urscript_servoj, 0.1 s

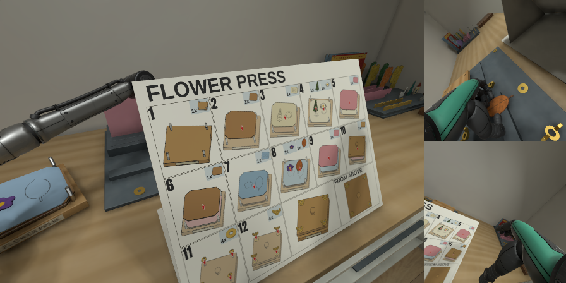R joints 135 84 -55 118 -94 91 -147, 449 -341 337, 43 0 -90, 90 0 43, 96, tips 15 -12 123, 21 106 124, 4 106 125, -13 107 122, -28 104 102. L joints 106 25 -78 62 102 -66 -33, 686 49 15, 1 -1 -100, -41 91 -1, 21, tips 16 -21 106, 17 -70 107, 6 -44 74, -10 -40 65, -21 -39 59. Torso joints 112. Base. Head -1 13. Camera 236 -2 321, 86 -1 -52, -1 -100 0
servoj([2.3597, 1.4644, -0.9679, 2.0601, -1.6333, 1.5939, -2.5652]) # right
rq_move(0) # right
set_thumb([0.015, -0.012, 0.123]) # right
set_index([0.021, 0.106, 0.124]) # right
set_middle([0.004, 0.106, 0.125]) # right
set_ring([-0.013, 0.107, 0.122]) # right
set_little([-0.028, 0.104, 0.102]) # right
servoj([1.8457, 0.4372, -1.3596, 1.0786, 1.7793, -1.1555, -0.5693]) # left
rq_move(199) # left
set_thumb([0.016, -0.021, 0.106]) # left
set_index([0.017, -0.070, 0.107]) # left
set_middle([0.006, -0.044, 0.074]) # left
set_ring([-0.010, -0.040, 0.065]) # left
set_little([-0.021, -0.039, 0.059]) # left
set_torso([0.112])
set_base([0.000, 0.000, 0.0000])
set_head([-0.0132, 0.2249])

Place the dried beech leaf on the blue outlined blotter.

servoj([2.3595, 1.4638, -0.9682, 2.0589, -1.6337, 1.5937, -2.5658]) # right
servoj([1.8435, 0.4397, -1.3603, 1.0848, 1.7771, -1.1530, -0.5660]) # left
rq_move(240) # left
set_thumb([0.016, -0.024, 0.105]) # left
set_index([0.017, -0.067, 0.106]) # left
set_middle([0.006, -0.044, 0.071]) # left
set_ring([-0.010, -0.040, 0.063]) # left
set_little([-0.021, -0.040, 0.056]) # left
set_base([0.000, 0.000, 0.0004])
